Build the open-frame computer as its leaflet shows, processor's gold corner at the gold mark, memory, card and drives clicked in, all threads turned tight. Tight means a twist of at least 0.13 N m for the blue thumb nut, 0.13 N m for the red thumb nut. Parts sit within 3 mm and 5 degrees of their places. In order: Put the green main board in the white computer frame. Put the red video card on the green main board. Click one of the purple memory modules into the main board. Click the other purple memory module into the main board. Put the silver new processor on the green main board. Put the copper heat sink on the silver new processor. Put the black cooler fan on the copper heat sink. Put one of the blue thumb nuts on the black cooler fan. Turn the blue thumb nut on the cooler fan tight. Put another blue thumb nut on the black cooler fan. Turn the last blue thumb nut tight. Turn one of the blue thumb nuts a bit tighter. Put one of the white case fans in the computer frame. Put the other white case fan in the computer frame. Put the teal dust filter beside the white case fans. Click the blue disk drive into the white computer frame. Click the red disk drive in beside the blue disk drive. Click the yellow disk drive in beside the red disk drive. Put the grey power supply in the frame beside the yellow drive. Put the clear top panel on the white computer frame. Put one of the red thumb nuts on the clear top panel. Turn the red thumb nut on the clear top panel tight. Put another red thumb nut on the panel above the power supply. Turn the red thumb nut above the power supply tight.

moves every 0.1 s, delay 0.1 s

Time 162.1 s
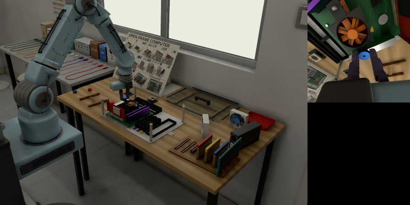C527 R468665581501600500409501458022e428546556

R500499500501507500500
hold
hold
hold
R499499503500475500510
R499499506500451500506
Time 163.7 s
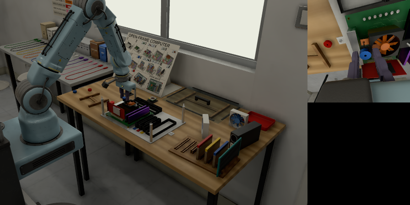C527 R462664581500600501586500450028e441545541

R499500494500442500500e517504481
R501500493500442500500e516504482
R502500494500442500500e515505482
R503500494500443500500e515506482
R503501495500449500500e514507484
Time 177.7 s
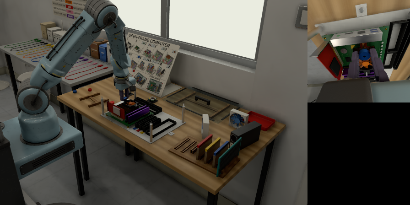C527 R463665578500600501578499563022e451548531

R498500505500557500494
R499500505500557500500
R500500505500558500500
R501500505500559500500
R502500504500559500500
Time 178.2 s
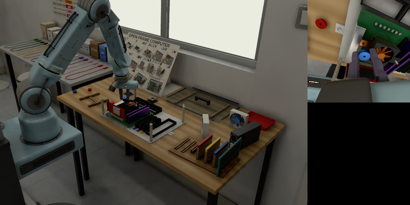C527 R463665581500600501591500460022e443546540

R502500503500558500500e489499513
R503500503500558500500
R503500502500559501500
R504500501500558501500
R504500500500558501500
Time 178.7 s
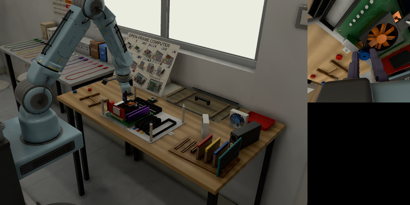C527 R465665582501600501505501400022e436545548

R503500499500558500500
R503500498500559500500
R502500498500554500500
R501500498501546500500
R500500498501535500500
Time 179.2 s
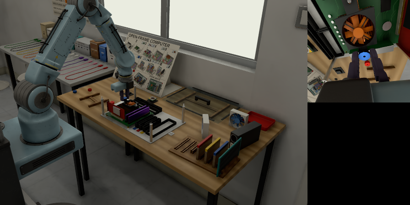C527 R468665581501600500418501443022e429546555

R500500499501523500510
R499500502500498500506
R498500505500466500500
R497500505500446501500
R496500504500441500500e516499483
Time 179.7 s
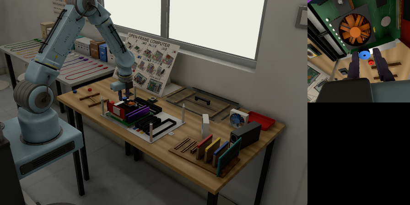C527 R467665582501600500435501424028e431546554

R494500503500441500500
R493500502500441500500
R494500501500441500500
R494500499500442500500
R494500497500443500500
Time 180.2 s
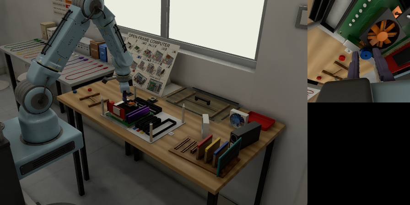C527 R464665583501600501539501408028e438545546

R494500495499442500500
R496500495499442500500
R497500495500442500500
R498500493500442500500
R499500493500442500500e517504480
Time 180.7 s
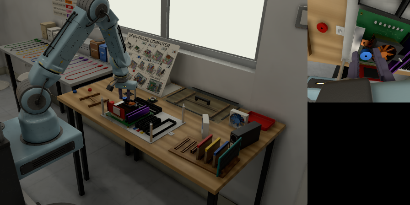C527 R462665580500600500600500493028e445546537

R501501494500443500500
R503501494500445500500
R503500495500447500500
R503500496500453500500
R503500498500464500500
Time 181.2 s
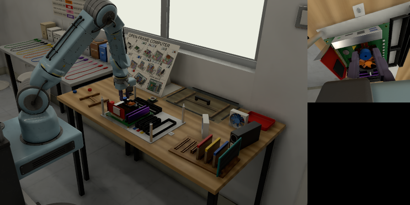C527 R463665577501600501560499580028e453549528

R503500500500475500500
R503500501500487500500
R501500501500495501500
hold
hold
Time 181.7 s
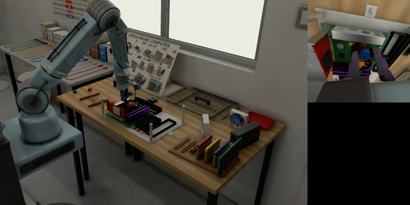C527 R464665577500600501538499593028e455550526

R499500502500523499490
R497500503500546499500
R496500505500553500500
R497500505501554500500
R498500505501556500500
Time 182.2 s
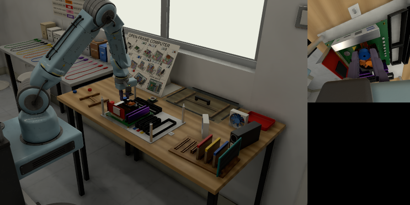C527 R463665579500600501590499544022e449547533

R498500506500555500494e488496514
R500500505500554500500
R500500505500554500500
R501500505500555500500
R502500504500553500500
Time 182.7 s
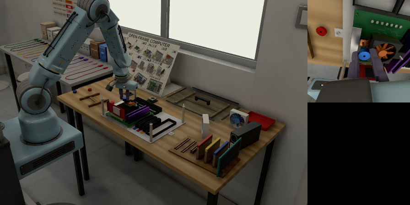C527 R463665581501600501584500445022e442546541

R503500503500548500500
R502500502500540500500
R502500502500528500500
R501500501500517500500
R500500501500508500500
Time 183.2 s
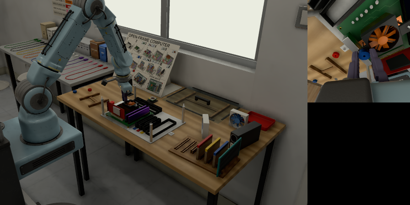C527 R464665582501600500534500406022e438545546

hold
hold
R499500500500500500510
R499500500500500500506
hold
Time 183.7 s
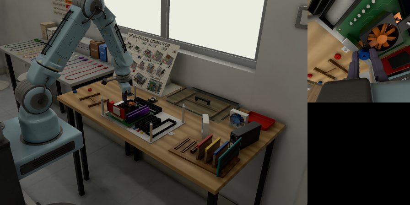C527 R464665582501600500531500405028e437545546

R500500500
hold
R500500501
R500498501
R499490501
R496482502500499500500
R482482511500496500500
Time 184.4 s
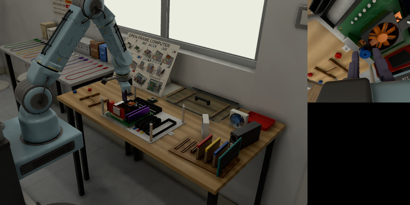C527 R464662583501600500532500405028e435543545

R467488522500492500503
R456497529500487500500
R450503532500484500500
R448507534500481501500
R448507534500479501500
